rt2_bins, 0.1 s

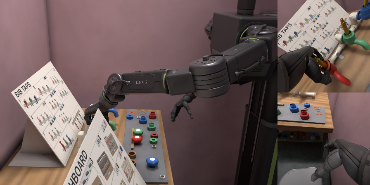R 207 -197 -25, -3 54 -84, 84 -44 -31, 81, tips 13 -10 103, 18 89 104, 3 90 105, -11 90 102, -24 88 86. L 614 166 112, 0 0 -100, -91 42 0, 20, tips 13 -15 91, 14 -58 92, 5 -38 54, -9 -35 47, -18 -35 43. Camera 573 1100 570, -11 -94 -33, -99 10 3

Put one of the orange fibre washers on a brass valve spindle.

0 128 128 128 128 128 128 0 128 128 128 128 128 128 128 128 128 128 128 128 128 128 128 128 128 128 128 128 128 240 128 128 128 128 128 128 128 128 128 128 128 128 128 128 128
